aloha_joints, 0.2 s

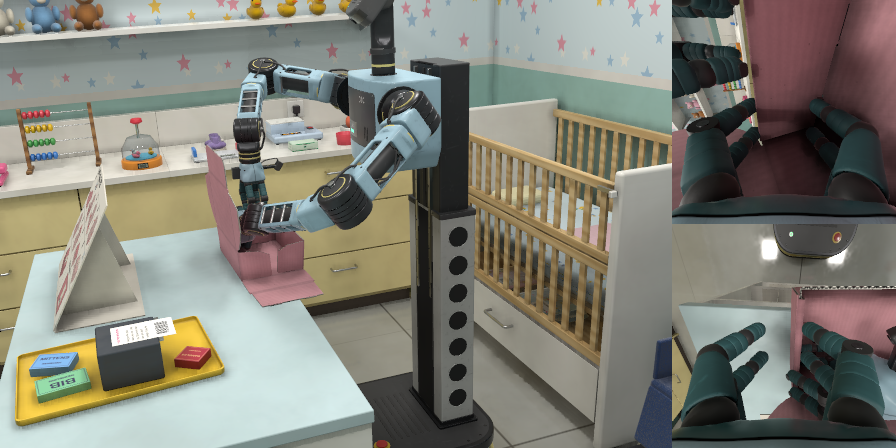R joints 107 44 -120 121 -88 69 159, 391 -148 921, 0 0 -100, -7 100 0, 37, tips 18 -27 131, 19 27 131, -19 27 131, -19 -26 131. L joints 55 28 -89 89 -63 15 117, 465 -111 877, 18 -90 -39, -6 38 -92, 52, tips 18 34 131, 19 -34 131, -19 -35 131, -19 34 131. Torso joints 713. Base. Camera 701 1657 1481, -27 -91 -32, -95 31 -5
[0.968, 0.492, -1.559, 1.555, -1.104, 0.259, 2.044, 0.46, 0.018, 0.034, 0.131, 0.019, -0.034, 0.131, -0.019, -0.035, 0.131, -0.019, 0.034, 0.131, 1.865, 0.776, -2.087, 2.103, -1.544, 1.199, 2.773, 0.33, 0.018, -0.027, 0.131, 0.019, 0.027, 0.131, -0.019, 0.027, 0.131, -0.019, -0.026, 0.131, 0.713, 0.000, 0.000, 0.000]

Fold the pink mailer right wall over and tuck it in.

[0.963, 0.489, -1.564, 1.538, -1.102, 0.269, 2.043, 0.33, 0.019, 0.035, 0.131, 0.019, -0.021, 0.129, -0.019, -0.003, 0.122, -0.019, 0.034, 0.131, 1.846, 0.789, -2.105, 2.090, -1.564, 1.186, 2.750, 0.33, 0.018, -0.026, 0.131, 0.019, 0.027, 0.131, -0.019, 0.028, 0.131, -0.019, -0.027, 0.131, 0.713, 0.000, 0.000, 0.000]
